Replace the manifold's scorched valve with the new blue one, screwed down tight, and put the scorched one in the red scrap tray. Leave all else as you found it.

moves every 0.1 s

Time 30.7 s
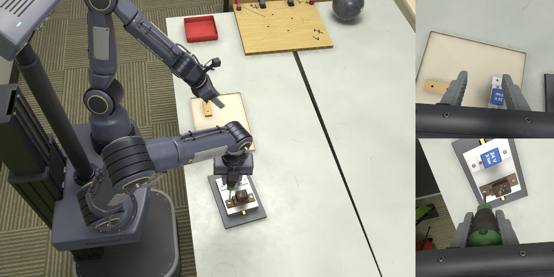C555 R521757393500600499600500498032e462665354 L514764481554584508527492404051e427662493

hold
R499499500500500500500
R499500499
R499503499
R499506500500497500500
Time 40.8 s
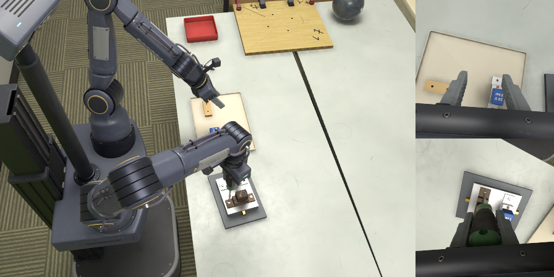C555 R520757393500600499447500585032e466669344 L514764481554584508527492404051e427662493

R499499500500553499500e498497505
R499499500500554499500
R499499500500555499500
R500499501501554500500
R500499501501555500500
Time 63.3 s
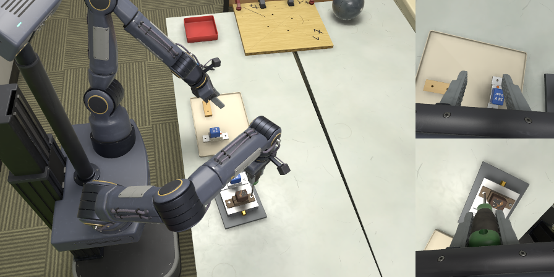C555 R540758398500600500425499434032e487687341 L514764481554584508527492404051e427662493

R499499500500554500500
R498499500500555500500
R498499500500555500500
R498499500500554500500e496493507
R499499500500553500500
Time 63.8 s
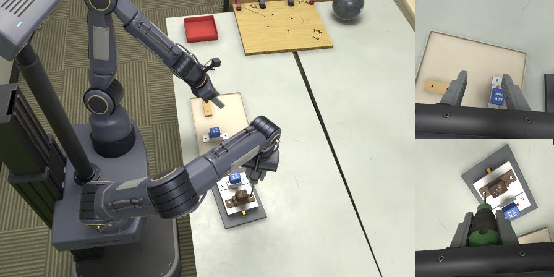C555 R539758398499600500404499527032e484682345 L514764481554584508527492404051e427662493

R499499500500553500500
R499499501500554499500
R499499501500555500500
R499499501500554500500
R499499500500555500500e497495508
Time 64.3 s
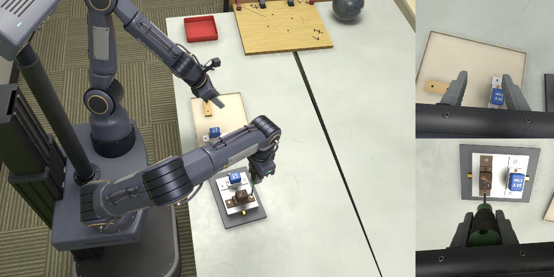C555 R539758398500600500468500595032e481678350 L514764481554584508527492404051e427662493

R499499500500555500500
R499499500500555500500
R499499500500554500500
R500499500500554500500
R500499500500554499500
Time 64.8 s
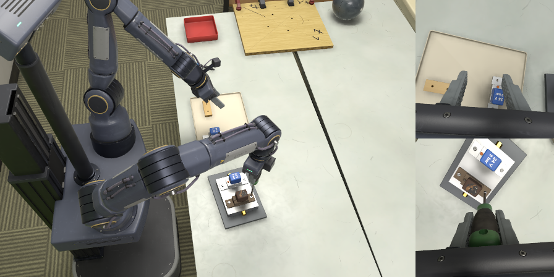C555 R540758398499600500561500579032e479675355 L514764481554584508527492404051e427662493

R500499500500554499500e497497509
R499499500500554500500
R500499500500554500500
R500499500500551500500
R499502500500534500500
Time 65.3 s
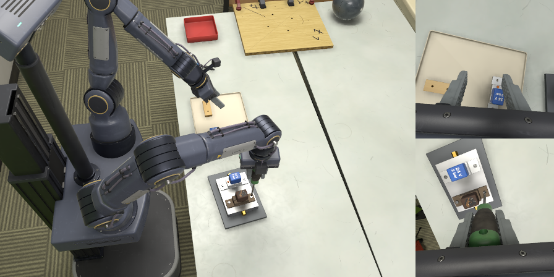C555 R540758398500600500600500498032e477673360 L514764482554584508527492404051e427662493

R499505500500509500500
R499505499500480500500
R498502499500458500500
R498501499500448500500
R498501499500445500500e507507487
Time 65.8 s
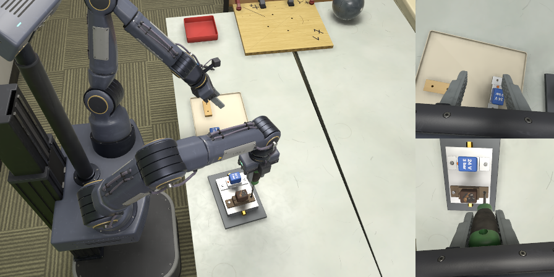C555 R540759399500600500587500549032e477674358 L514764482554584508527492404051e427662493

R498501499500444500500
R498501499500445500500
R498501499500444500500
R499501499500444501500
R499501499500445501500
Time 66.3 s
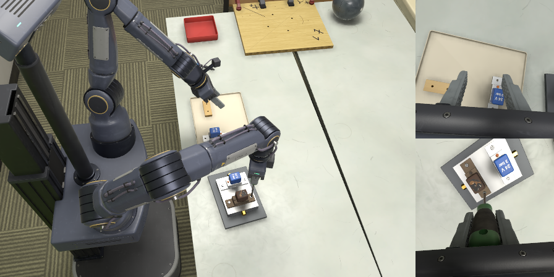C555 R539759398500600500507500600032e480676353 L514764481554584508527492404051e427662493

R499501499500444500500
R498501499500445500500e507509488
R499501499500446500500
R499501498500445500500
R499501498500445500500
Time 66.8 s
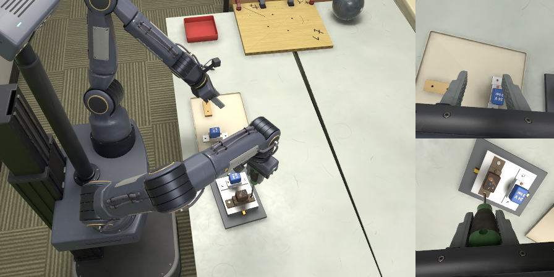C555 R539759398500600500421500561032e483680347 L514764481554584508527492404051e427662493

R499501499499444500500
R499501499499445500500
R500501498500445500500e509512490
R500501498500446501500
R500501499499445500500
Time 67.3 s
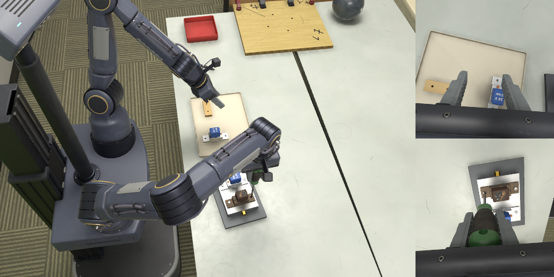C555 R540759398500600500405500469032e486685343 L514764481554584508527492404051e427662493

R499501499499445500500
R499501499500444500500
R500501498500445500500e508514491
R500501499500445500500
R500501499500448500500
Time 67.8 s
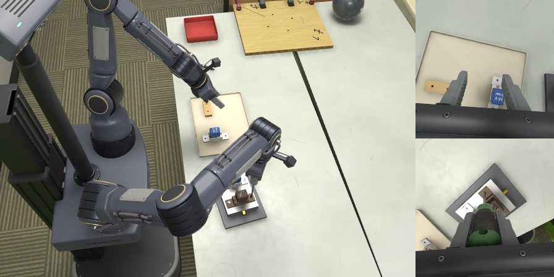C555 R540759398500600501474500404032e489690339 L514764481554584508527492404051e427662493

R499498499499466500500
R499495499499491500500
R499494499499519500500
R499496499500541500500
R499498500500552499500e495491505
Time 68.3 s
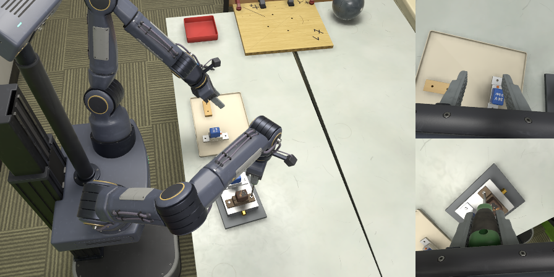C555 R540757398500600500456500410032e488689340 L514764481554584508527492404051e427662493

R498499500500555500500
R498499500500555500500
R498499500500554500500
R498499500500554500500
R499499500500554500500e495493507
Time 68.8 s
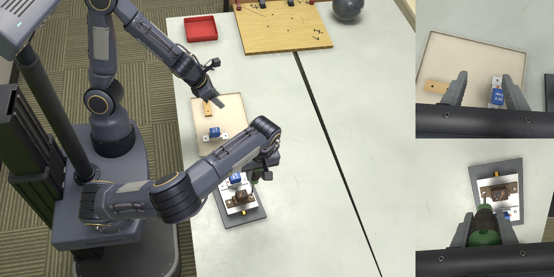C555 R540757398500600500401500487032e485684343 L514764481554584508527492404051e427662493

R499499500500554500500
R498499500500554500500
R498498501500554500500
R499499501500555500500
R499499500500555500500e497494508
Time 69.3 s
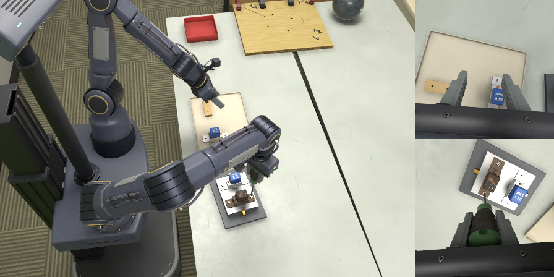C555 R539757398500600500435500576032e482680348 L514764481554584508527492404051e427662493

R499499500500554500500
R499499500500554500500
R499499501500554500500
R499499501500554500500
R500499500500554500500
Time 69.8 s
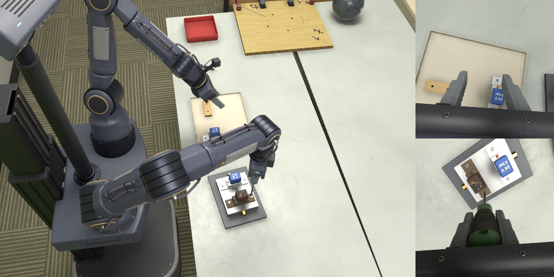C555 R539757398499600500527500596032e480676353 L514764481554584508527492404051e427662493

R500499500499555500500e497496509
R500499500499554499500
R500499500500554499500
R500499500500554499500
R499499499500554500500
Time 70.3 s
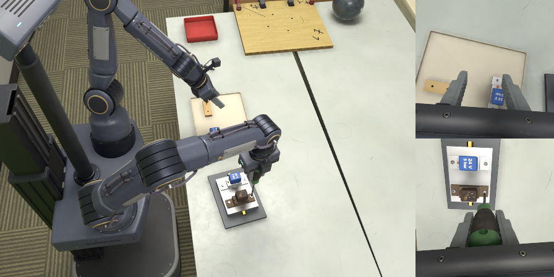C555 R540757398500600500595500532032e477673358 L514764481554584508527492404051e427662493

R499499500500551500500
R500499499500533500500
hold
R499499500
hold
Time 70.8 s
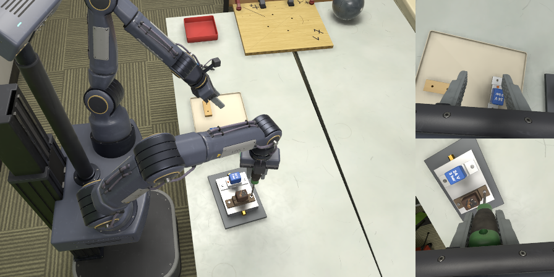C555 R540757398499600500600500493032e476672361 L514764481554584508527492404051e427662493

hold
hold
R499503500
R499506500500497500500
R499505500500479500500e505505493
R499501499500459500500
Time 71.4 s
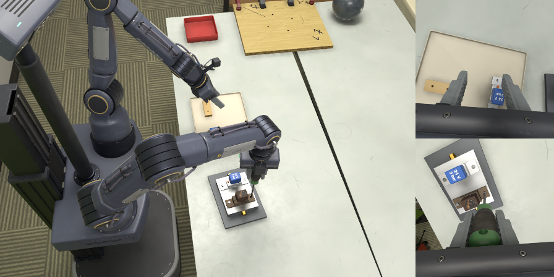C555 R540759399500600499600500505032e477673360 L514764482554584508527492404051e427662493

R499501499501448500500
R499501499501445500500
R498501499500445500500
R498501499500446500500
R498501499500446500500
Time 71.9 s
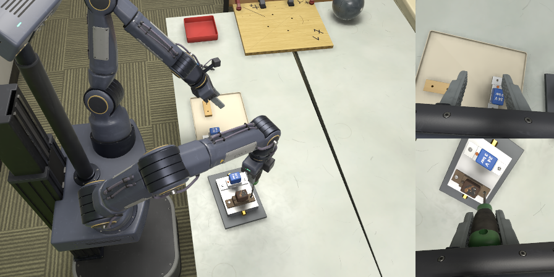C555 R540759399500600500553500585032e479675355 L514764482554584508527492404051e427662493

R499501499500446500500e507508488
R499501499500445500500
R499501499500444501500
R499501499500445500500
R499501498500446500500
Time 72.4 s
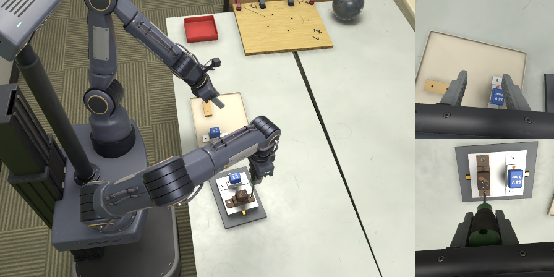C555 R539759398500600500459500591032e482679350 L514764481554584508527492404051e427662493

R499501498500445500500
R499501498500445500500e508510489
R499501499500444500500
R499501499500445500500
R500501499500446500500
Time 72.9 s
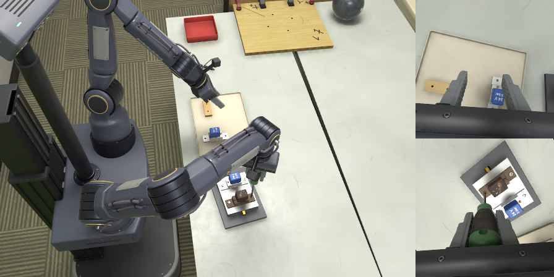C555 R539759398500600500401500516032e485683345 L514764481554584508527492404051e427662493

R500501499500446500500
R500501499500446500500
R500501499500445500500e508514491
R500501499500444500500
R500501499500445500500
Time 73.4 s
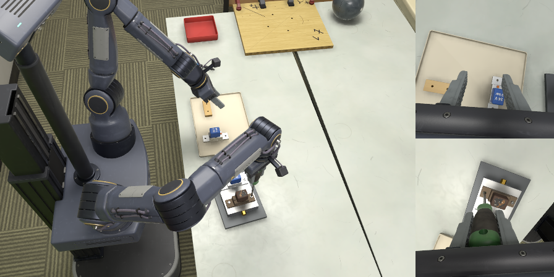C555 R540759398500600500431500427032e488688341 L514764481554584508527492404051e427662493

R499501499500445500500
R499501499500447500500
R499498499500467500500
R499495499500490500500
R499494499499520500500e499497502
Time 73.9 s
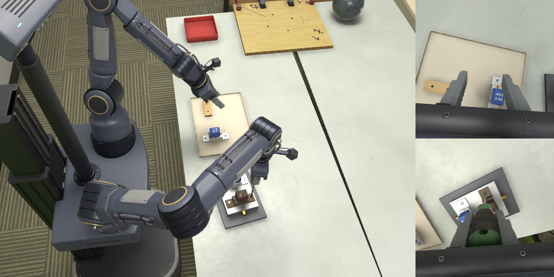C555 R540758398500600500491500400032e489691338 L514764481554584508527492404051e427662493

R499496500499542500500e497494504
R499498500500552500500
R499499500500553499500
R498499500500554499500
R498499500500554500500
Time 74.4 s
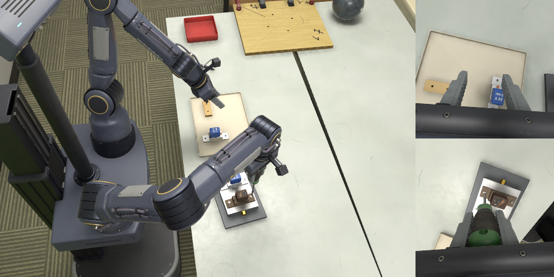C555 R540757398500600500418500442032e486686342 L514764481554584508527492404051e427662493

R498499500500554500500
R499499500500553500500e496493506
R498499500500554500500
R498499500500555500500
R499499500500555500500
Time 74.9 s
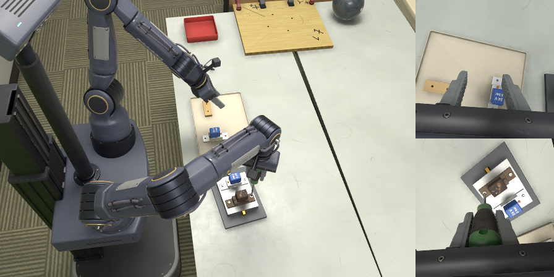C555 R539757398500600500406500535032e484681346 L514764481554584508527492404051e427662493

R499499501500555500500
R499499500500554500500
R499499500500554500500e496495507
R499499500500555500500
R499499501500554500500
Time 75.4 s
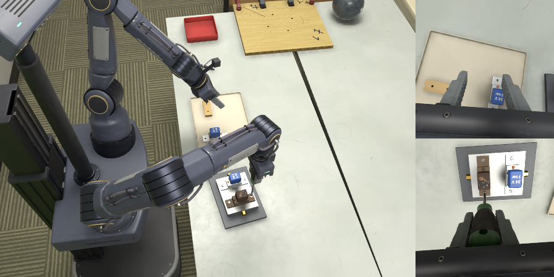C555 R539757398499600500478500597032e481678350 L514764481554584508527492404051e427662493

R499499501500554499500
R500499500500554499500
R500499500500554500500
R500498500500554500500e498497508
R499499500500555500500
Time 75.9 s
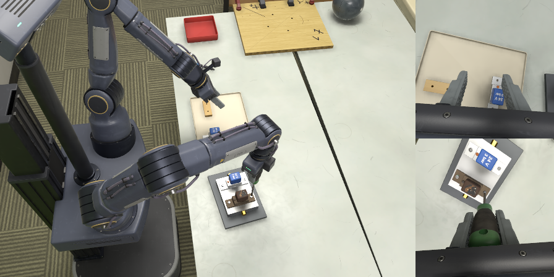C555 R540757399500600500568500573032e479675356 L514764481554584508527492404051e427662493

R499499500500555500500
R500499500500554499500
R500499500500551499500
R499503499500533500500
R499506500500509500500
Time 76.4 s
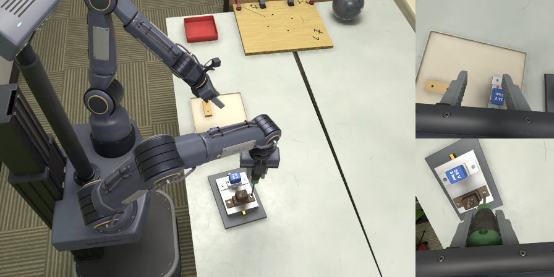C555 R540758399500600500600500495032e476673360 L514764482554584508527492404051e427662493

R499505500500480500500
R499501500500458500500
R499501499500447500500e507506487
R498501499500445500500
R498501499501445500500
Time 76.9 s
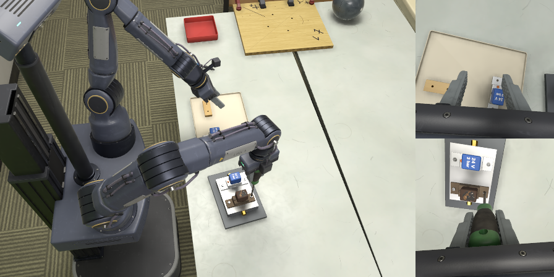C555 R540759399500600500582500557032e479674356 L514764482554584508527492404051e427662493

R498501499500444500500
R499501499500444500500
R499501499500445500500
R499501499500444500500
R499501499500444500500e507510489
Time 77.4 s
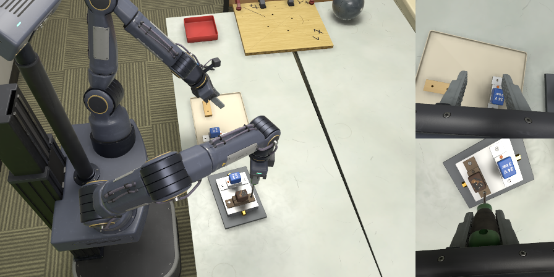C555 R539758398500600500497500600032e481677352 L514764481554584508527492404051e427662493

R499501499500445500500
R499501498500445500500
R499501499500445500500
R499501499500445500500
R499501499500444500500e509511490
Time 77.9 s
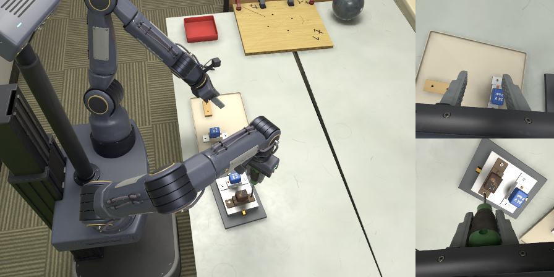C555 R539758398500600500416500554032e483681347 L514764481554584508527492404051e427662493

R499501499500444500500
R500501499500444500500
R500501499500446500500
R500501499500444500500
R500501499500444500500e508513491
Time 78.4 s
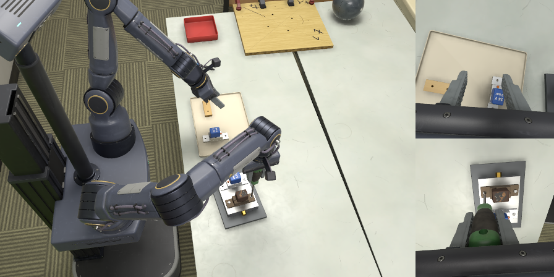C555 R540758398500600500408500460032e486686342 L514764481554584508527492404051e427662493

R500501499500444500500
R500501499500444500500
R500501499500445500500
R500501499500448500500e508513493
R499501499500466499500
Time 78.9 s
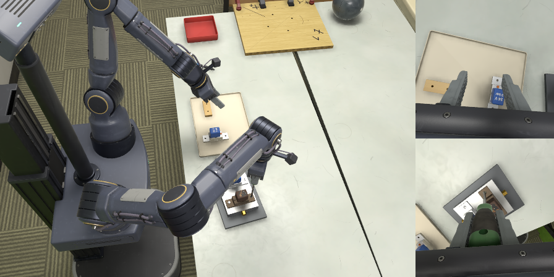C555 R540758398499600500481500402032e490691339 L514764482554584508527492404051e427662493

R499501499
hold
hold
R500498499
R500495499500503500500
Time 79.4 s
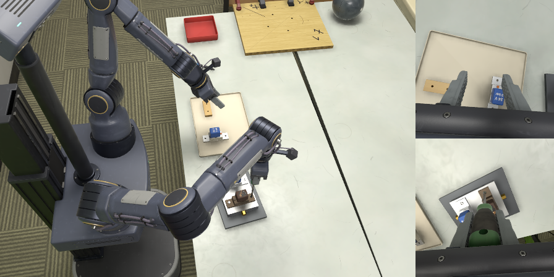C555 R540758398500600500492500400032e490692338 L514764481554584508527492404051e427662493

R499494499500521500500
R498496500499541499500
R498498500499552500500
R499499500500553500500e496492506
R499499499500555500500
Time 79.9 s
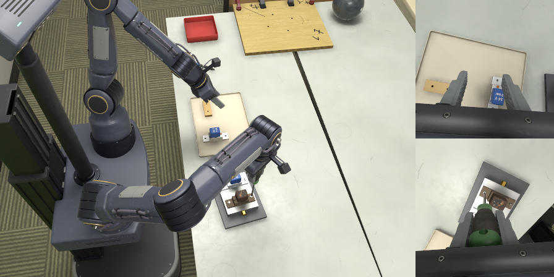C555 R540757398500600500425500434032e488688341 L514764481554584508527492404051e427662493

R498499499500554500500
R498499500500555500500
R498499501500554500500
R499498501500555499500e495493508
R499499500500554500500
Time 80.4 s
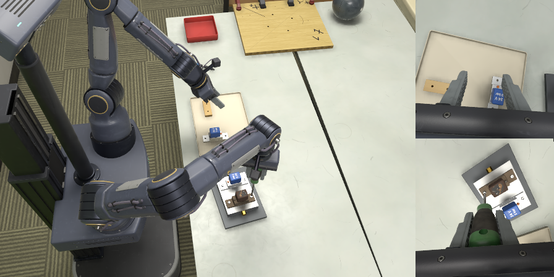C555 R540757398500600500404500527032e484682345 L514764481554584508527492404051e427662493

R498499500500554500500
R499499500500554500500
R499499501500554500500
R499499500500554500500
R499499501500553500500e497494508
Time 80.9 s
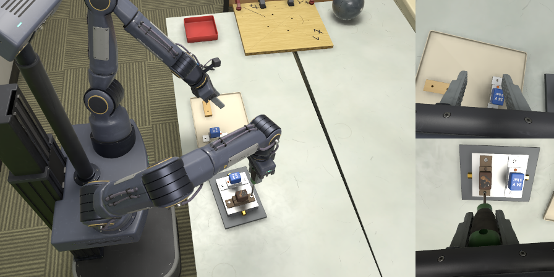C555 R539757398500600500469500595032e481678350 L514764481554584508527492404051e427662493

R499499501500553500500
R499499500500553500500
R500499500500555499500
R500499500500555499500
R499499500500553500500e497497508
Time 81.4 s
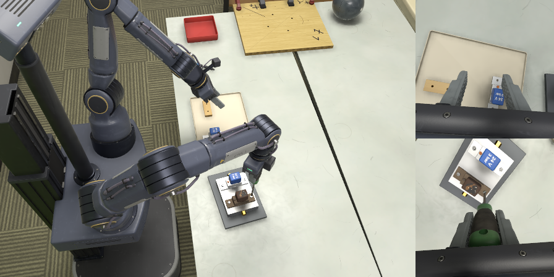C555 R540757398500600500561500579032e479675355 L514764481554584508527492404051e427662493

R499499500500553500500
R500499500500555500500
R500498500500555500500
R500499500500552500500
R499503500500532499500
